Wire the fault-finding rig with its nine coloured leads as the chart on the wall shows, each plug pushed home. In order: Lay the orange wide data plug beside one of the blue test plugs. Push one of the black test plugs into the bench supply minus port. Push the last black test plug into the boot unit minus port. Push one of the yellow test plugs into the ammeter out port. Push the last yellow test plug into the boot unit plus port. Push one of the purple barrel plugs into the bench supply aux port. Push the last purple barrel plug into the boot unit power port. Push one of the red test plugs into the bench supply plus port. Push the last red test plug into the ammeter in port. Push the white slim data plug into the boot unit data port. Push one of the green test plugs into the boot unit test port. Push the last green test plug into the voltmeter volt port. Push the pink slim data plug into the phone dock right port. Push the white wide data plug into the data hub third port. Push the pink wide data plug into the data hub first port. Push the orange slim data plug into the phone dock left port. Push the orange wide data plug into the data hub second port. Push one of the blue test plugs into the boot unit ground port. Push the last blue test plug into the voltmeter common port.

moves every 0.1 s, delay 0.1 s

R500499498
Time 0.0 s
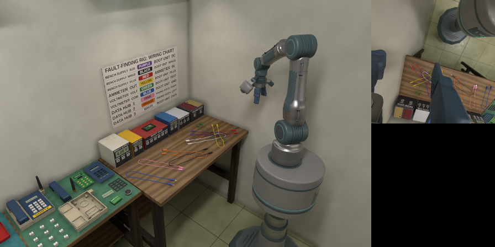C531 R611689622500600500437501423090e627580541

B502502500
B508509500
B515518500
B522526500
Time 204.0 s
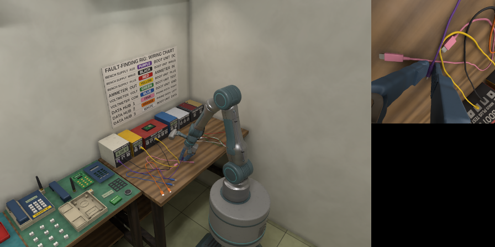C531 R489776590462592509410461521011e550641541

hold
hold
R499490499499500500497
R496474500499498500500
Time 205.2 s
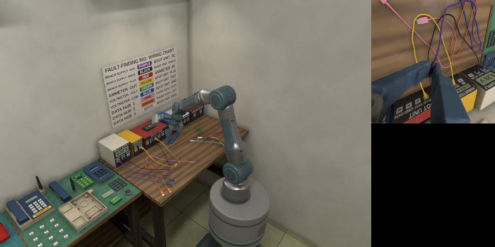C531 R464749599468594486414465464008e542644548

R452529521500471500500
R458532521501480501500
R469526517501489501500
R480518513
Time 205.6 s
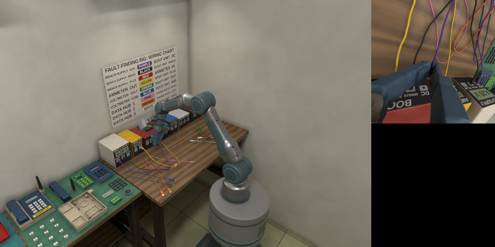C531 R443760608478594475436466431008e521661565

R490509508
hold
hold
hold
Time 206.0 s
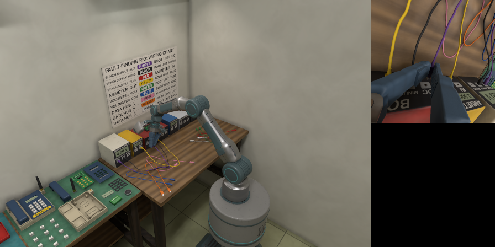C531 R437765612478594474439466429008e515667570

hold
R500499500500500501500
R498499501501500502500
R496499503502500502500
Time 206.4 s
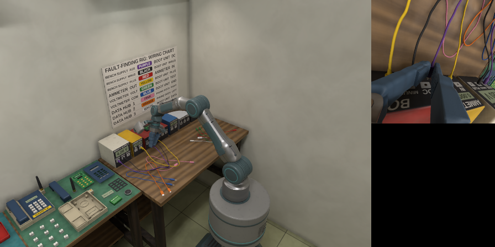C531 R437765613477594475439466429008e516667570

R496499503502500502500
R496499503
R496499503
R496499503
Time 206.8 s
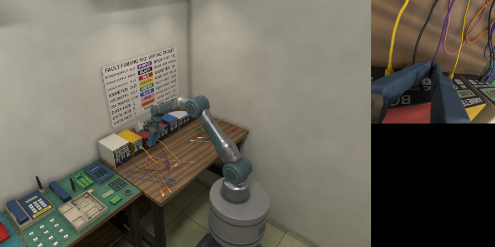C531 R435765614475594476440466428008e515667570

R496499503
R497499503
R496500503
hold
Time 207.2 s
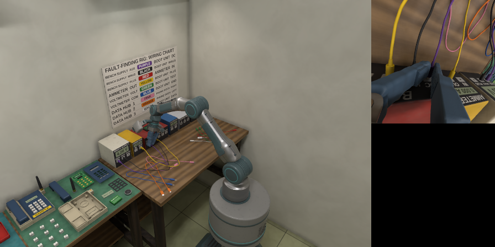C531 R433765616475594476440466428008e514669571

hold
R498500501
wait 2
R498500501
R497500502
R495500503
R494500504
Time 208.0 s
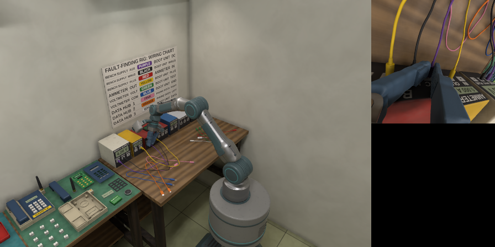C531 R433765616475594476440466428008e513670572

hold
hold
R499499500
R500499498
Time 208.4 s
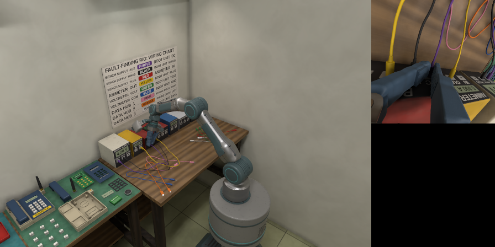C531 R433765616476594476439466428008e513671572

R501499498500500500500
hold
hold
R501499498500500500509
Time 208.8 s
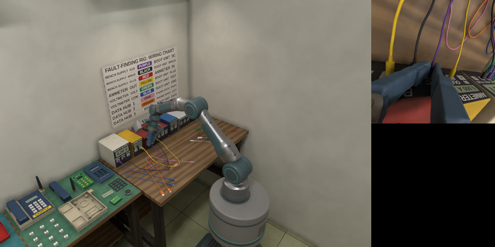C531 R433765616475594476439466428008e513670572

R500499498
hold
R499499498
hold
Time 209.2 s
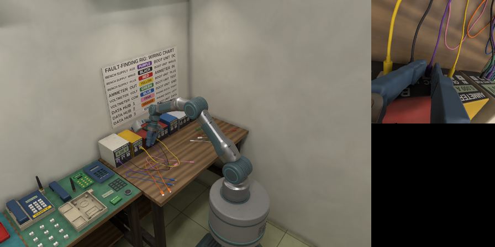C531 R432765616475594476439466428016e513670571

R501499500
hold
hold
R504484499500500500512
R510470499
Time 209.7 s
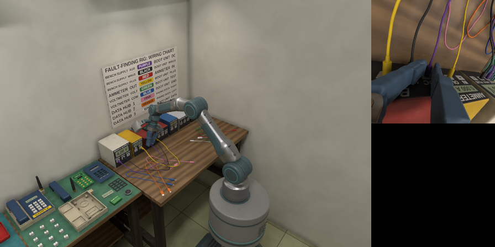C531 R432764615476594476439466428017e513670571

R525461505500502500500
R541464513500504500500
R553474520500507500500
R558485524500511499500
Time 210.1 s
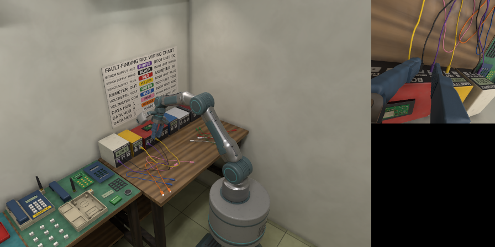C531 R445750619474594477436466431028e522662569

R561493526500515498500
R561495526501518498500
R561497526501521498500
R561498526501523497500
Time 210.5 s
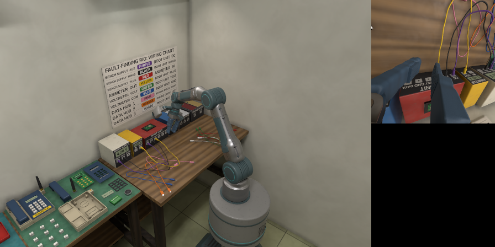C531 R474747632470594485419467451028e540652566

R562499526501524497500
R562500526500524497500
R562500526500524497500
R561500527500524497500
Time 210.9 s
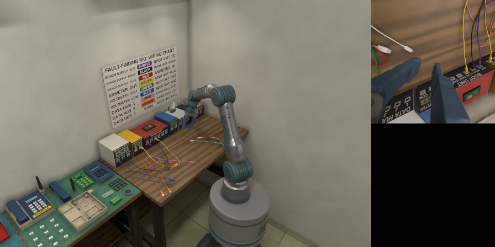C531 R500747643470595496406470482028e551649565

R562499526500524497500
R562499526500524497500
R562499526500524497500
R562500526500524497500
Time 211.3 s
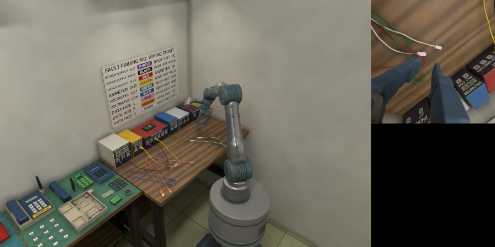C531 R526747655473596505405472516028e560648566

R562500526500524497500
R562500526499523497500
R562502526499522497500
R562506526499520498500
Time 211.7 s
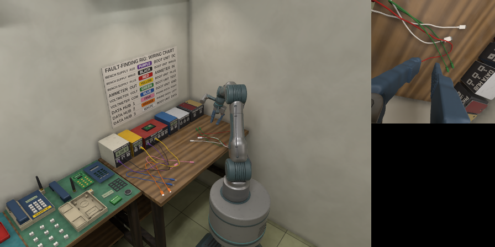C531 R549747664477597511414475544028e566649569

R561511525500516498500
R559517524500512498500
R552527521500508498500
R543535518
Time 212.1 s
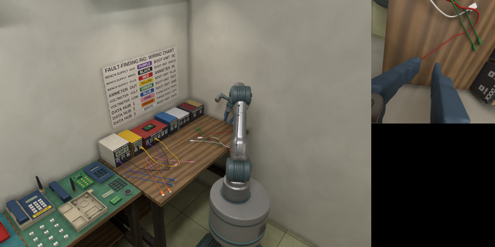C531 R577755676482597514425477563028e577657580

R527534511501502499500
R512527505
R503515500
hold
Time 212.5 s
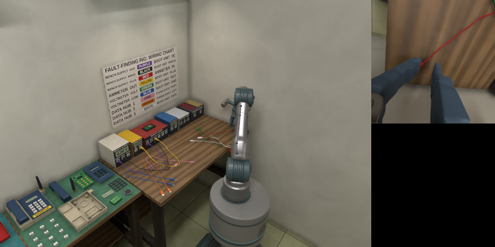C531 R584767679483597514426477564028e581662586

hold
hold
R492504500498502497516
R485510501495503494500
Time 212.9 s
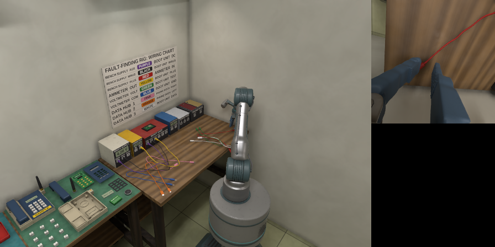C531 R583768679484598514427479565028e580663587

R484514501493502492500
R489514499493501492500
R494512498495500495500
R499508497
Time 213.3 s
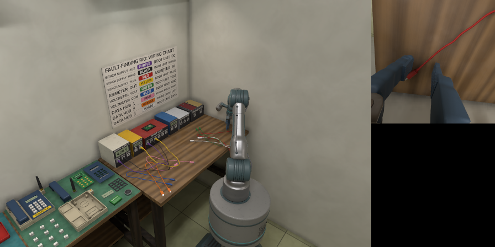C531 R578774680494600505427492568044e575666591

R506503489
R510500481
R513499477
R513499477
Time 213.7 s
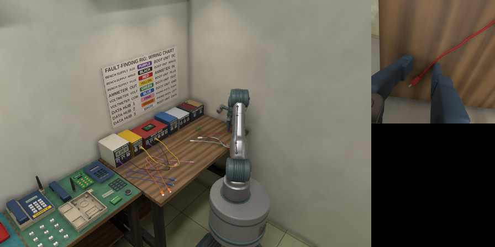C531 R581775674494600505426493567044e576664589

R513499478
R511498481500500500496
R507495491501500501500
R504491502503500503490
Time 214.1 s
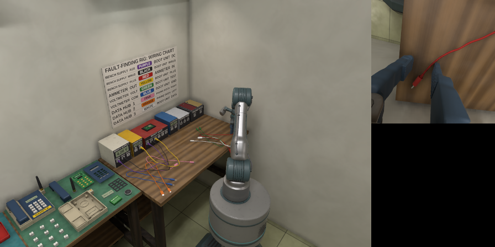C531 R586775667494600506426492567040e578660584

R502484507506501506500
R502480506508500508500
R502484502505500506500
hold
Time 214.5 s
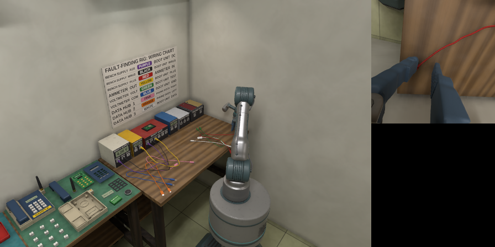C531 R587769670486598514428480566034e580658581

hold
hold
R500498499501500500500
hold
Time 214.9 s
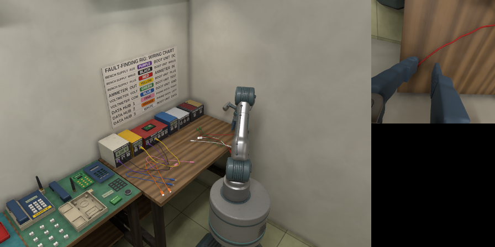C531 R587769670485598514428479566034e581658581

hold
R513502496498507498500
R524505494495512496500
R519509495495509496500
